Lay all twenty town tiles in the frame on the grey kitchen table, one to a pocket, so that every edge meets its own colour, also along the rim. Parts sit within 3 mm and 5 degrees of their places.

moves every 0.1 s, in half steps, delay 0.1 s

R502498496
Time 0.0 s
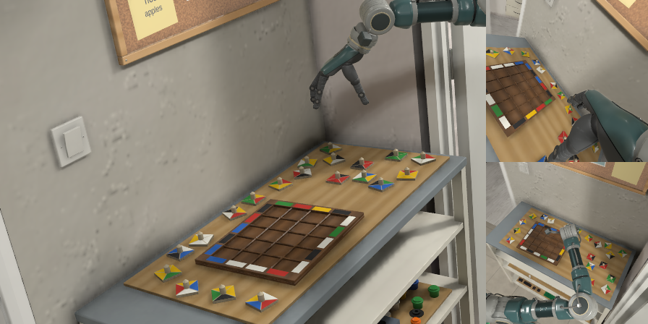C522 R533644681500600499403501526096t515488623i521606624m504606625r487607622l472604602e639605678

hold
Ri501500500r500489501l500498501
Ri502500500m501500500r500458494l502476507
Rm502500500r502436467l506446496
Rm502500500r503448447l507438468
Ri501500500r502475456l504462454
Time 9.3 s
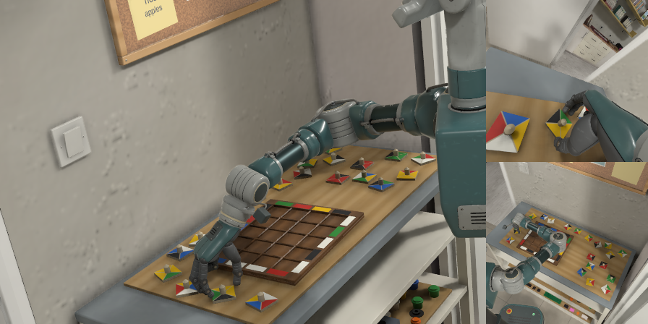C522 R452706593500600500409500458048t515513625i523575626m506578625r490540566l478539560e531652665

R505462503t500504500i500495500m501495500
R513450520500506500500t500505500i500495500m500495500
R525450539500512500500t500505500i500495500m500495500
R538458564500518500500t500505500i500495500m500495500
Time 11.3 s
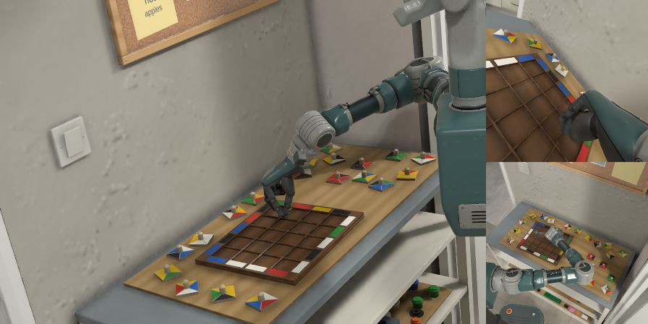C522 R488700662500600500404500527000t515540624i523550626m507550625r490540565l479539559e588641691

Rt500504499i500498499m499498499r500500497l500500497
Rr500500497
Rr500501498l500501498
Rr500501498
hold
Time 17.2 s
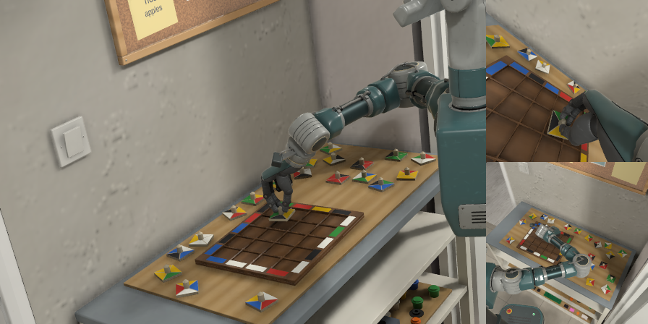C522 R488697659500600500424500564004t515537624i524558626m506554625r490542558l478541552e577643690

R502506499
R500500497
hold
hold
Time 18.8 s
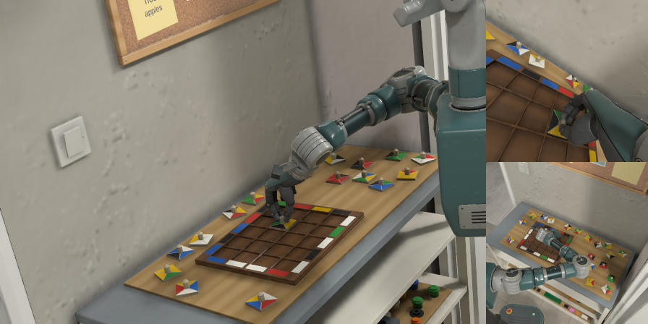C522 R488704660496600501430497572005t515536624i524558625m506554625r490542558l478541552e577646690

Rt500503499i499497499
R502500496t500500501i500499500
Rt500499500i500501500m500501500
R502498496t500498500i500502500m500502500
R502484499500498500500t500498499i500502500m500503500
R506468501500494500500t500497500i500503500m500504500
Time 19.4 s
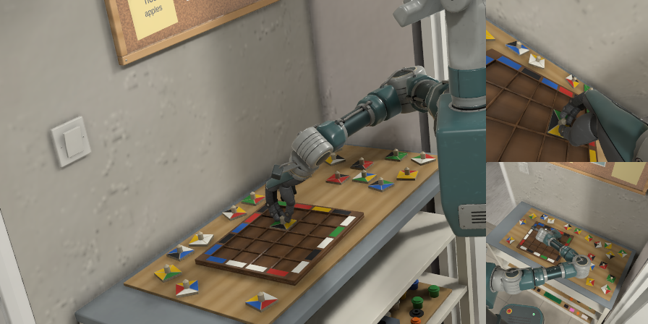C522 R488704660496600501430497572008t515535624i525560625m506555625r490542558l478541552e577646690

R520460510500482500500t500492500i500508500m500512500r500500502l500499502
R542464521500470500500l501498503
R568474538500456500500t500494500i499505500r501497504l501498503
R588486548499446498500r501497504l501498503
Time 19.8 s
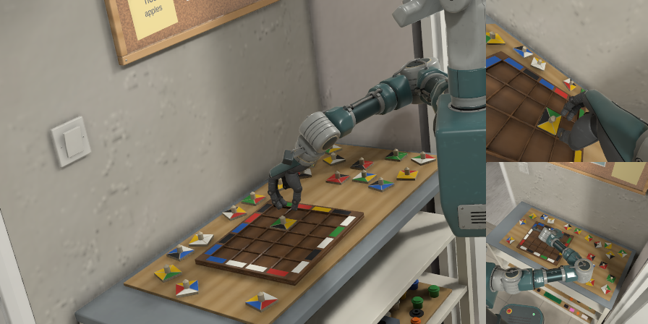C522 R494696664496600500420497560024t515527624i525567625m507566625r490542560l479540554e585642691

R599494555499440498500m500501500l501499503
R599498555500440500500r500500502l500500502
R592498552501444502500r500500502l500500502e620462459
R584498549501450502500
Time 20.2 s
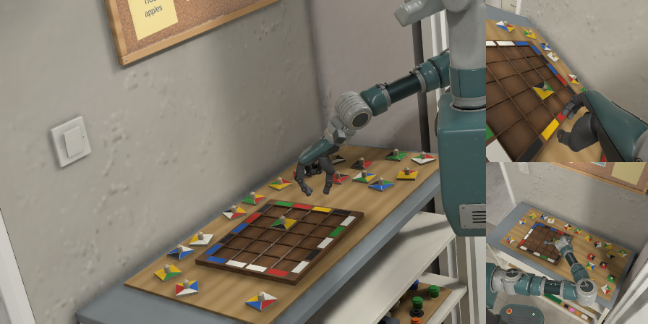C522 R516696677498600499402499517027t515526624i524568625m507568625r491539564l479539558e622630685

R578496548502454499500r500501501
R580498547502454499500r499501501l500501501
R577498544502452499500e549504472
R577500544502452499500e538520478
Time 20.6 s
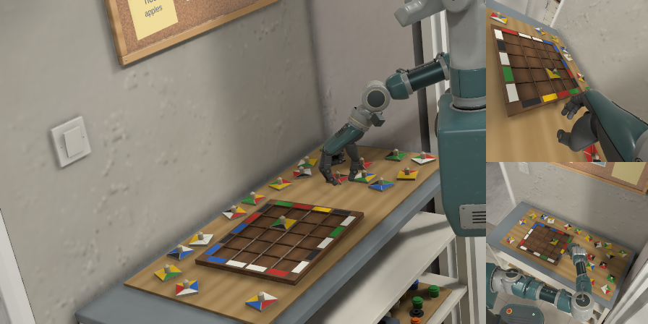C522 R530696686499600499401499489027t515526624i524568625m507568625r490540565l479539559e632626680

R580502544502448499500
R583504544500446500500
R572508537500454500500
R556512530502464499500
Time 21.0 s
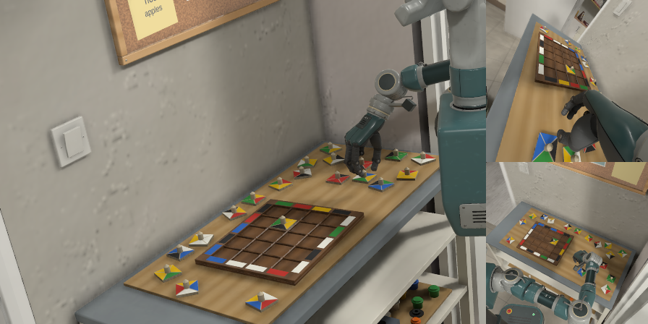C522 R547696696499600499411499455027t515526624i524568625m507568625r490540566l479539559e639630675

R535516518502478499500
R517516509502490499500
R506510501502496499500
R500504497
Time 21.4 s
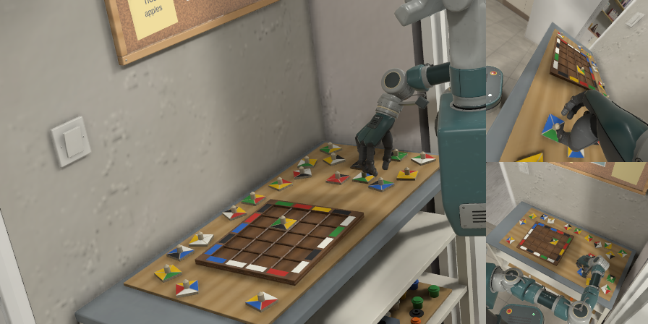C522 R553699700500600500418500443027t515526624i524568625m507568625r490540566l479539559e640631675

hold
hold
hold
R502514499t500504500i500496500m500496500
R503526500
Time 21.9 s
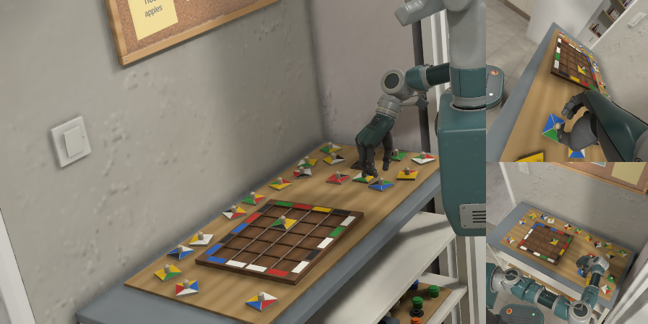C522 R553700700500600500418500442027t515526624i524568625m507568625r490540566l479539559e639631675

R503530500t500504500i500496500m500496500
R502524499t500504500i500496500m500496500
R500516497i500496500m500496500
Rt500503500i500496500m500496500
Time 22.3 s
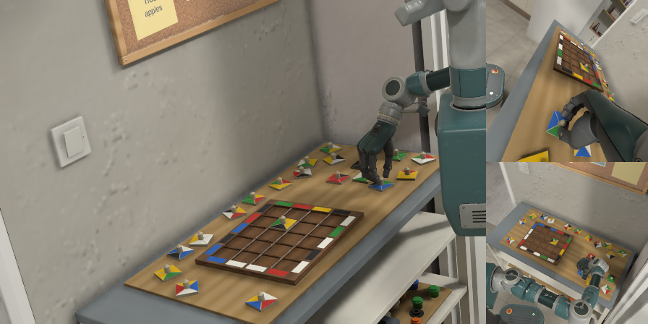C522 R554705700500600500418500442017t515531624i524563625m507562625r490540566l479539559e638632676

Rt500503500i500496500m500496500
Rt500504500i500496500m500496500
Ri500495500m500496500
Rt500504500i500495500m500496500
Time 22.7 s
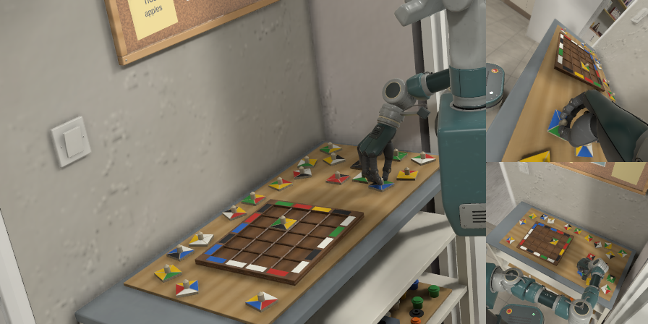C522 R554706700500600500418500442009t515534624i524558625m507558625r490540566l479539559e638632676

R498496497t500501500i500499500m500499500
R498480497t500506498i499499499m500498499r500501499l500500499
R492462493t501508497i499499498r500500497l501500497
R479450483500506500500t501509497i499496498m499496498
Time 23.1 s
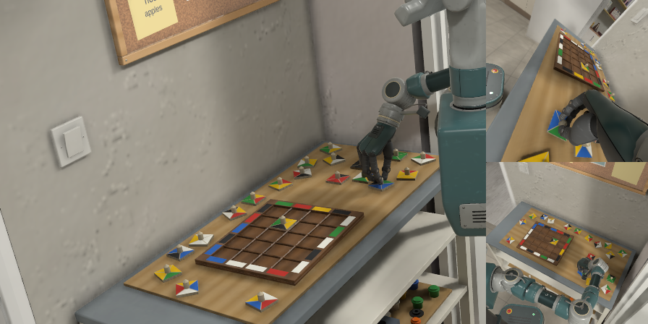C522 R554705700500600500418500442007t515534625i524557626m507557625r490540565l479539559e639631676

R459448471500514500500r500500497
R435456457500522500500t500507498i499495499r500500497l500500498
R414468445500530500500l500500498
R397482433500536500500r500500497l500501498
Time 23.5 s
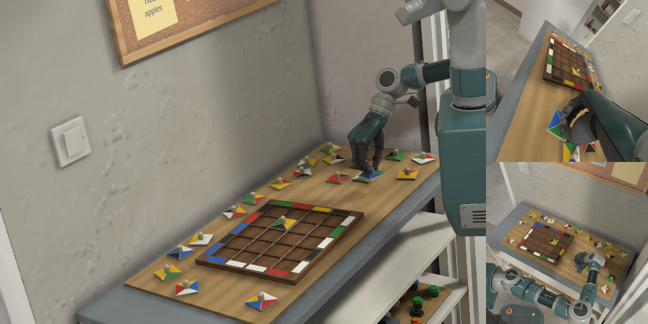C522 R546695695500600500413500450005t515536624i524557625m506557625r490540562l479539556e638630676

R389492427500540500500e445504533
R386498422498542501500m500496498r500501498l500501498
R384498423498542501500
R386500422498542501500
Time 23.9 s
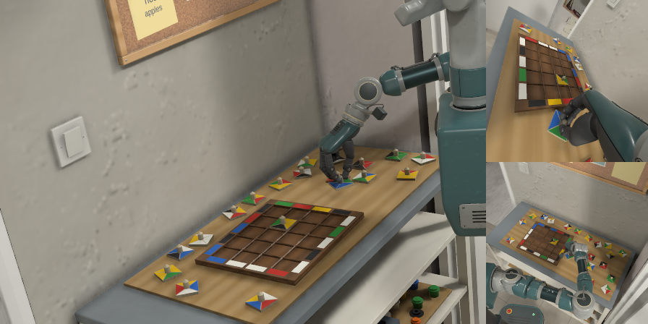C522 R524693681501600501403501475005t515536624i524556625m506556625r490540559l478540554e628630682

R385500425500544500500r500501499l500501499
R385500425500544500500
R385500425500544500500
R387500424500544500500
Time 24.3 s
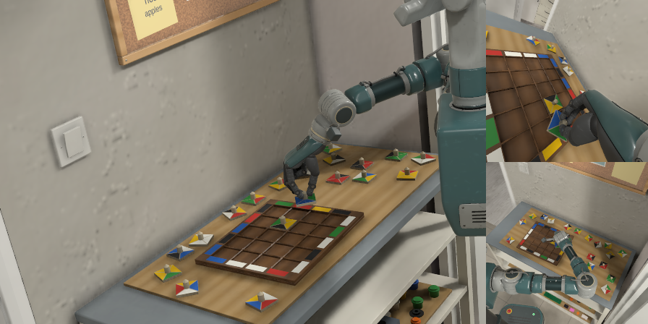C522 R497693663500600500400501509005t515536624i524556625m506556625r490541558l478542552e595638691

R388498425501544502500
R386498426501544502500e335528471
R388500425500542500500e337522455
R396500429502540499500e352516444
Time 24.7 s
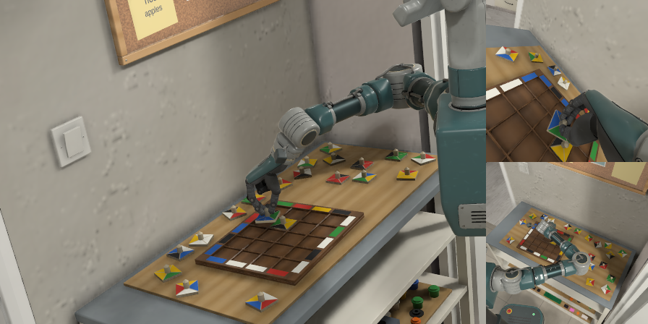C522 R476693650500600500407500536005t515536624i524556625m506556625r490541558l478542552e570643688

R409504439503536500500e376514439
R429514451501528502500
R449524464501520502500
R470530478500512500500
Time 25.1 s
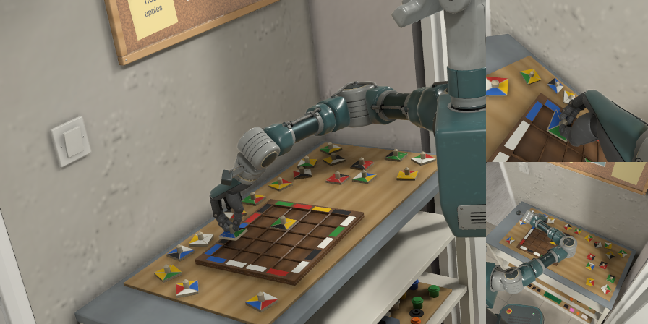C522 R457694637500600500419500558005t515536624i524556625m506556625r490541558l478542552e543646676

R485526487
R496516495
R500506497501500502500
hold
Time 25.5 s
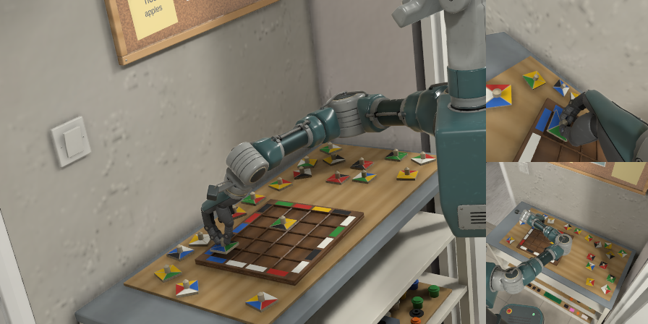C522 R452700634501600500422501563005t515536624i524556625m506556625r490541558l478542552e538649672

hold
hold
R503506498500496500500
R505512496501492502500
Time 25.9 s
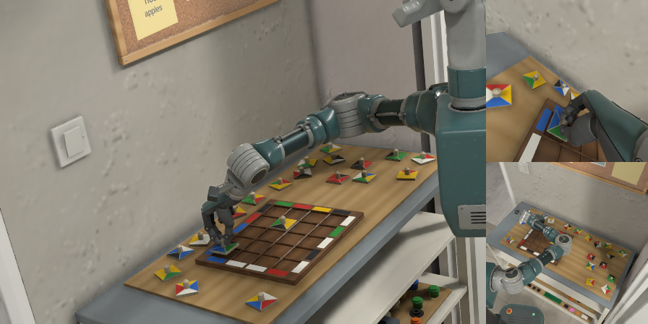C522 R453700634500600500422500562005t515536624i524556625m506556625r490541558l478542552e538650672

R503516498501492502500
R502514499
R502510499
R502506499
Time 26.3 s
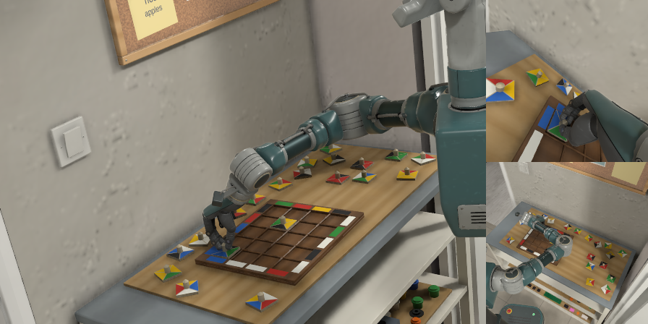C522 R453703634500600501419499559005t515536624i524556625m506556625r490541558l478542552e539651672

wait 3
Rt500503499i500498499m500498499
R502500496t500501500i500501500m500499500
Rt500499500m500501500
R502498499t500499500i500502500m500502500
R498484501500506500500t500498500i500502500m500503500
